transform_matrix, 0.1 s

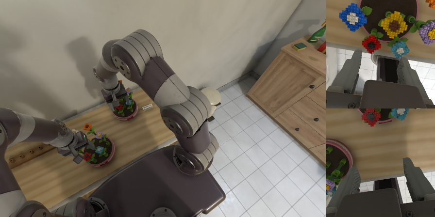R 453 -55 270, 0 0 -100, 0 -100 0, 70. L 336 172 228, 1 0 -100, 0 -100 0, 59. Base. Camera 0 -35 881, 45 -27 -85, -51 -86 0
right matrix: 1.000 -0.004 -0.002 0.453 -0.004 -1.000 0.001 -0.055 -0.002 -0.001 -1.000 0.270; gripper: 0.070
left matrix: 1.000 -0.004 0.008 0.336 -0.004 -1.000 -0.002 0.172 0.008 0.002 -1.000 0.228; gripper: 0.059
base: 0.000 0.000 0.000

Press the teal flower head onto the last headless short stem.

right matrix: 1.000 -0.004 -0.002 0.454 -0.004 -1.000 0.000 -0.054 -0.002 0.000 -1.000 0.269
left matrix: 1.000 -0.002 0.000 0.336 -0.002 -1.000 0.005 0.227 0.000 -0.005 -1.000 0.233; gripper: 0.070
